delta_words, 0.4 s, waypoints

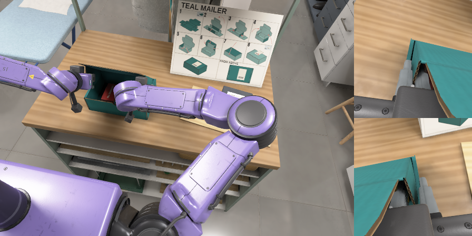R -74 626 554, 14 65 74, 98 0 -18, 22. L -285 623 591, 10 65 76, 99 -1 -13, 8. Camera 749, 5 83 56, 100 -6 0

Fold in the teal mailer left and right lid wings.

R left 7 up 39 near 54 tipaway 2 ccw 1 close 1 L right 1 down 3 near 3 tipaway 2 tipright 1 close 1
